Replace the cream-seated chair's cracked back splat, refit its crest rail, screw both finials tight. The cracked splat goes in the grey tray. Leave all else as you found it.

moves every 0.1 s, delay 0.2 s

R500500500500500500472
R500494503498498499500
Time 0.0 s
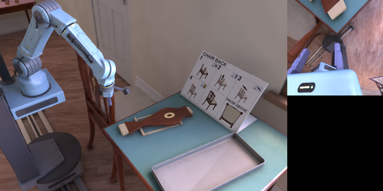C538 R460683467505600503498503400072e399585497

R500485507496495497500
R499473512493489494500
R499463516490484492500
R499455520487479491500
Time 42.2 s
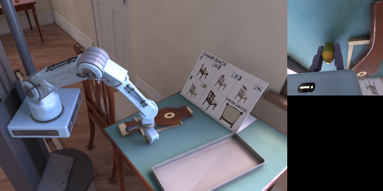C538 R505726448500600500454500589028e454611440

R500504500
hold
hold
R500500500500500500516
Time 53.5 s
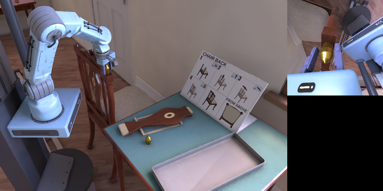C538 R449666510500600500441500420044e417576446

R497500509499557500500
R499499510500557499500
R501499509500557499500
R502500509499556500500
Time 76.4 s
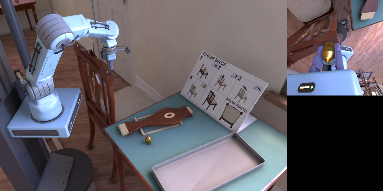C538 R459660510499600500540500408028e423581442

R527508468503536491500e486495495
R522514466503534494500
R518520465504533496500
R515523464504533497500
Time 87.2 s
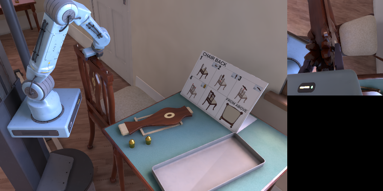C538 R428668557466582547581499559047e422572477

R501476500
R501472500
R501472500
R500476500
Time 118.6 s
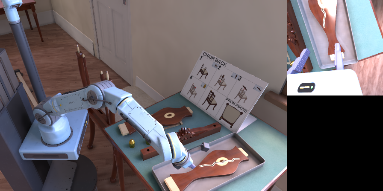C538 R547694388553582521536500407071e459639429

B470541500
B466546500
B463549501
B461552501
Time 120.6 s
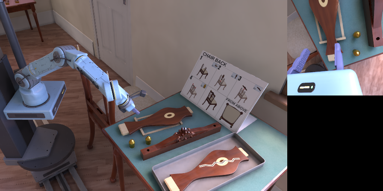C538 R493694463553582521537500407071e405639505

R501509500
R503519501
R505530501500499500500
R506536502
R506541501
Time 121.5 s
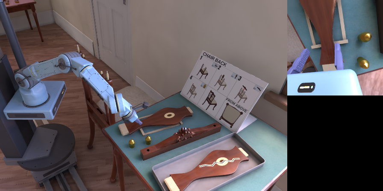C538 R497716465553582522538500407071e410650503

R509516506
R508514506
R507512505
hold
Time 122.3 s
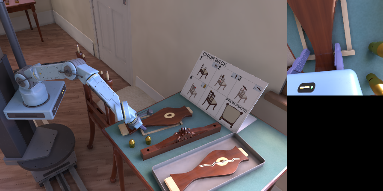C538 R502726468553582522538500408071e414656503

hold
R500502502499500500460
R500504504499500500460
R500504504500499500460
R501504500499500500460
R501502499499500499460
R501501500499500499490
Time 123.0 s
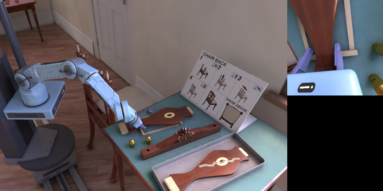C538 R501727469553582523539501408049e414656504

R501502500500500500490
R501502500500500500490
hold
hold
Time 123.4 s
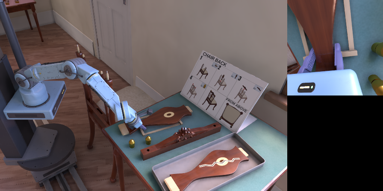C538 R501727469553582523539500408048e414656504

hold
R501496500
R501490500
R501481500
R500475500
R500472500
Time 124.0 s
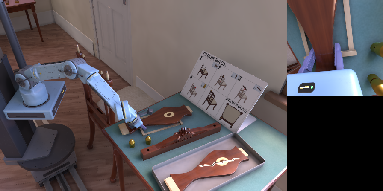C538 R502724469552583522539500408047e413655505

R500472500501501498500
R500477500
R500483500
R500490500
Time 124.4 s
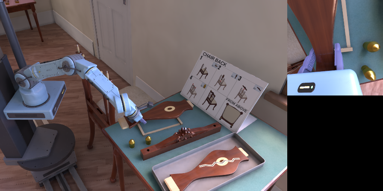C538 R501713469553582522538500408047e411650506

R500496500
hold
hold
hold
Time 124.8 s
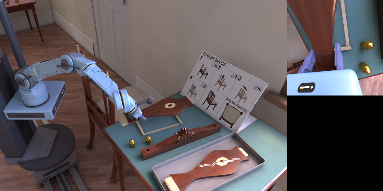C538 R501710469553582522538500408047e411649506

hold
R501499499
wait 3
R497491501502497498500
R494482502504494497500
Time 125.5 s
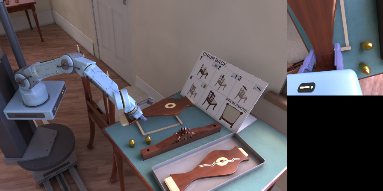C538 R502710469553582522538500408047e411649506

R490473503507493495500
R486472505509493492500
R478480507512494486500
R472491510515495481500
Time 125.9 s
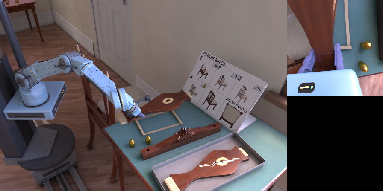C538 R498702470555577532547504412047e406644502

R470495510517498479500
R472495510517500479500
R475493507516502480500
R477491505516504480500
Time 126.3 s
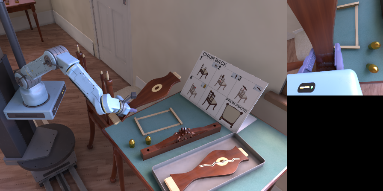C538 R487697474570550550554508416047e392634493

R480489503515506481500
R481488501514508482500
R481487501512509482500
R481489501510509483500
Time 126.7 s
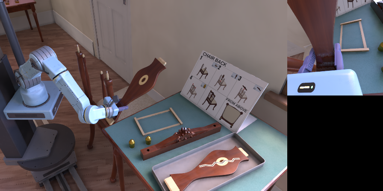C538 R477693475584515552551511415047e383632484

R477494507508507484500
R472502513506505485500
R466511520504501487500
R462518525503498489500
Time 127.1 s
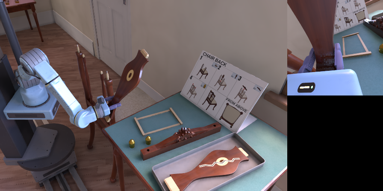C538 R469690477590489543544512411047e377632479

R456521529503496489500
R453523532503494489500
R450526534503492489500
R448527537503491490500
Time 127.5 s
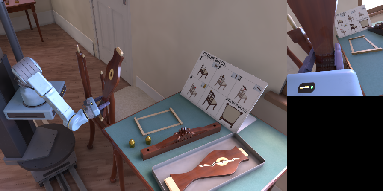C538 R450698488585468543547507412047e369643465

R450527539504490491500
R456528540504490492500
R466530541503492494500
R476529542501493496500
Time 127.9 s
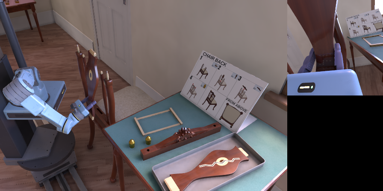C538 R428709504573454551558503419047e361664451

R485528544501495498500
R491528545501497498500
R496529546502498497500
R500526543502500497500
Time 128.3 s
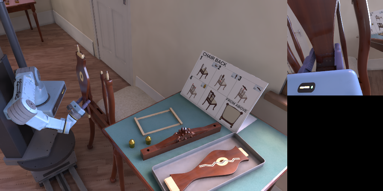C538 R419722522566449555564500423047e366687448

R507522539502502498500
R513517534502503498500
R519512528502503498500
R522507522502503499500
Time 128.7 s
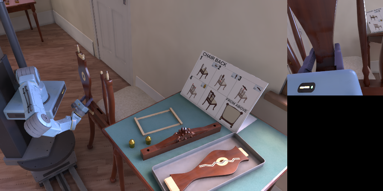C538 R421733540565445552562499421047e376709454

R521505516
R516504512
R509502507500500500500
R503500503
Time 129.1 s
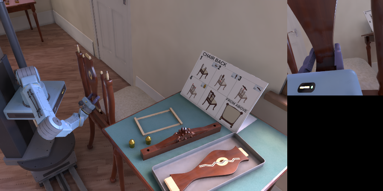C538 R429736548566443548559500419047e382716459

hold
hold
R499504499
R497509499500500501500
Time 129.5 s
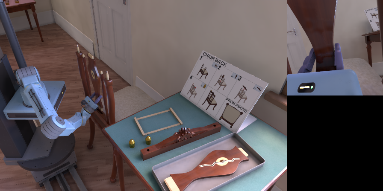C538 R431736550566443548559500419047e385717461

R498510499
R499508500
R500507500
R500508500
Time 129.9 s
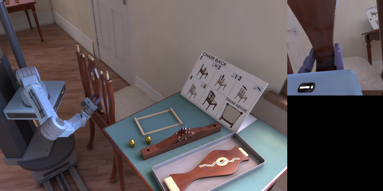C538 R430740549567443548559500419047e384719461

hold
hold
R501503499
R500498499
R499497498
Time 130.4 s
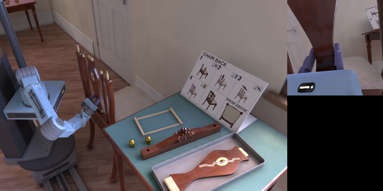C538 R430740549566443548559500419047e384719461

R498497498
R498499499
R499501500
R500505500
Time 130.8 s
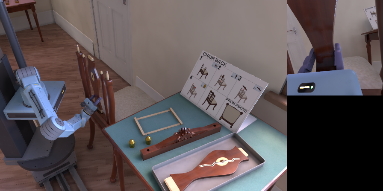C538 R430739549567443548559500419047e383719461

R501508500
R500508501
hold
hold
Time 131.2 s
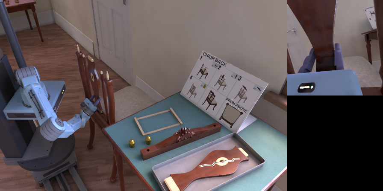C538 R430740548567443548559502419047e383719461

R499502502
R499497502
R501497503
R504498503
R504500502
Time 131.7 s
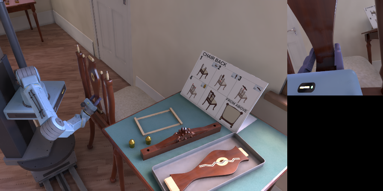C538 R430740549567443548559500419047e384719461

R501501501
R500505501
R500507500
R501508500
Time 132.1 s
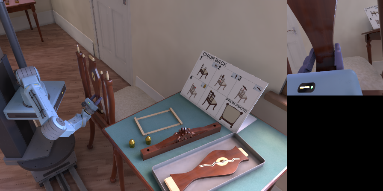C538 R431740550567443548559500419047e384719462

hold
hold
hold
R500502499
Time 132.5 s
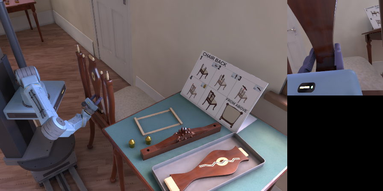C538 R431740550566443549559500419047e385719462

R500498499
R497496500
R496497501
R497500501
R499502500
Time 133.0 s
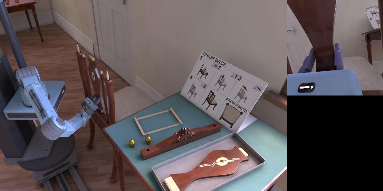C538 R430739550567443548559500419047e384719461

R500505500
R500508500
R500507501
R500507501
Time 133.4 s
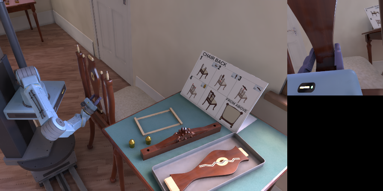C538 R430740550567443548559501419047e384720461

hold
hold
R499502501
R499497501
R501497498
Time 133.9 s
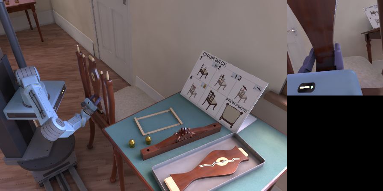C538 R430740550567443547558502419047e384720461

R504497495
R504500496
R501502498
R500505500
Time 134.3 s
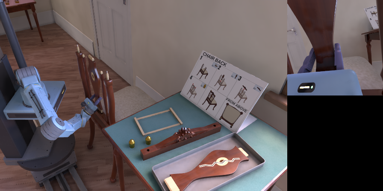C538 R430739549567443548559500419047e384719461

R500507500
R501505500
R501503501
hold
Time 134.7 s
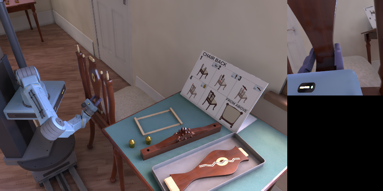C538 R431741548567444548559500419047e384719461

hold
R500506500
R500513500
R500514500
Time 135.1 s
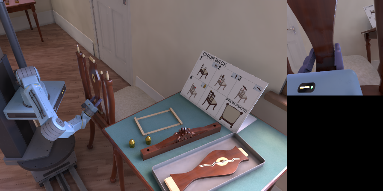C538 R431743548567444549559500419047e383721461

R501512500
R501510500
R500507501
R500504501
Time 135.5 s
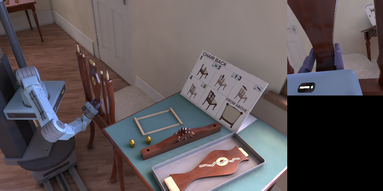C538 R431748548567444548559500419047e383725462

R501504500
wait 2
R500502500501500501524
R500500499
R502499496
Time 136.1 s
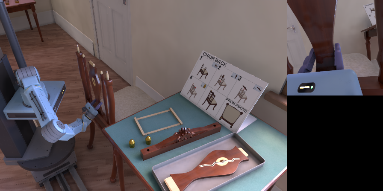C538 R431749548567444549559500419048e383725463

R503499493
R495500490
R485500486
R482498481500499501500
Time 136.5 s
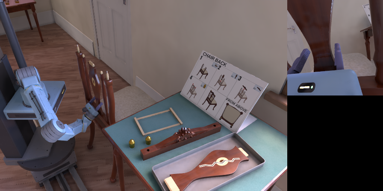C538 R431749546567443548559501419072e382724462

R484494477500498503500
R496484471499498504500
R510475466498498506500
R518469462497498507500
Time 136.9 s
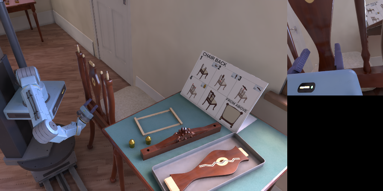C538 R424745535568446550561503420072e375714454

R520465460496499506500
R520464459494500504500
R520464459493500503500
R520466460492501504500
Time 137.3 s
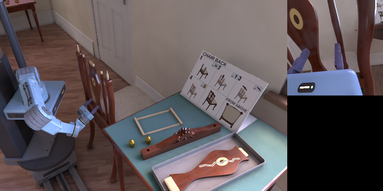C538 R433730517571456555562503422072e375683453

R522468460491503505500
R526471462490504508500
R530474463489505511500
R533475465490506513500
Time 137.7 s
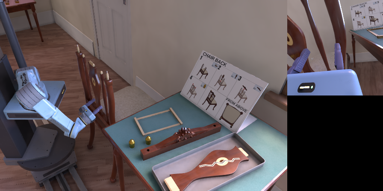C538 R443716500576470558560497420072e374656460

R534475466492506515500e508455536
R535473468494506518500e509460537
R535473470497505519500
R536475477498504521500
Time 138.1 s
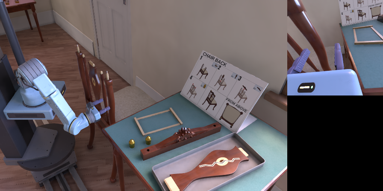C538 R457704485584495554554500416072e378636476

R535479486498503522500
R533485502498501522500
R531492515497499523500
R529497523493499523500
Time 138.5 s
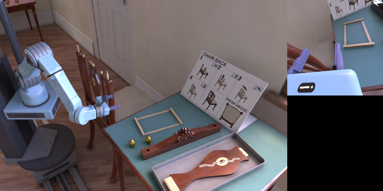C538 R472694480583523551549514414072e383626491

R527498524490499522500
R527499523487499520500
R527501521484499519500
R526502519482500517500
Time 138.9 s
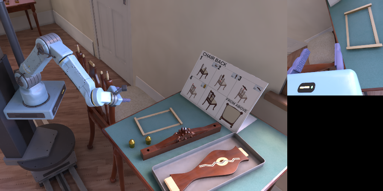C538 R484692490569555547546517413072e392623507

R523501516481502515500
R517501512484502511500
R512501508488502507500
R505502502493502504500
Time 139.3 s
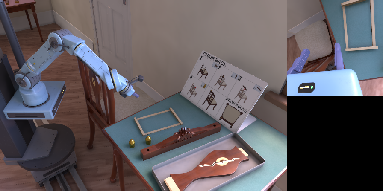C538 R493693497555577531543505410072e399625519

hold
R500500499500500500500
hold
B501499500
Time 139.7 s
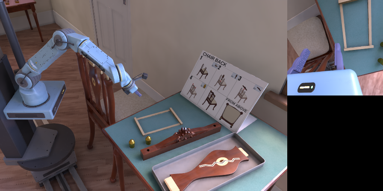C538 R495693498552582523541500409072e402626526

B504495500
B509487500
B516477500
B523469500
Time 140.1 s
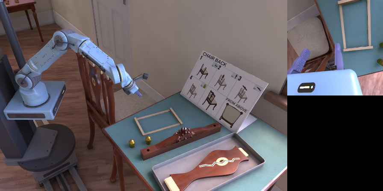C538 R497693495552582523541500409072e403626523

B529461500
B533455500
B535451500
B537449500
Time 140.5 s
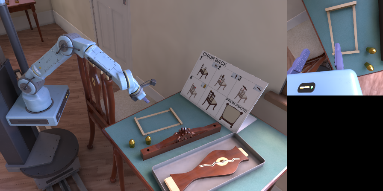C538 R509693479552582523541500409072e415626507

B539448499
B538448499
B537450500
B534455500
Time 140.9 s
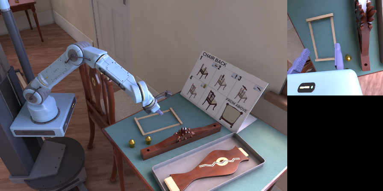C538 R526693456552582523541500409072e432626483

B529460500
B523467500
B518475500
B512485500
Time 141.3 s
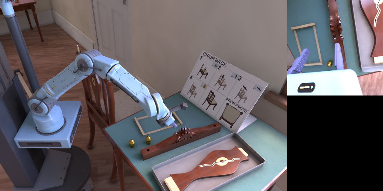C538 R539693437552582523541500409072e445626465

B505493500
hold
hold
hold
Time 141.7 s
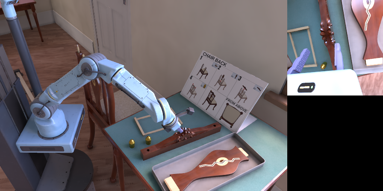C538 R542693433552582523541500409072e448626461

hold
R503509501500500500494
R507518503
R510526504500499500500
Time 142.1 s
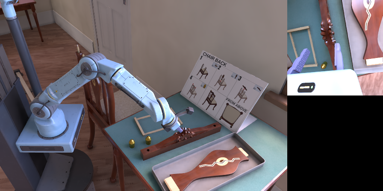C538 R542694434552582523541500409072e448627461

R510528504
R511528503
R512526505
R511523506
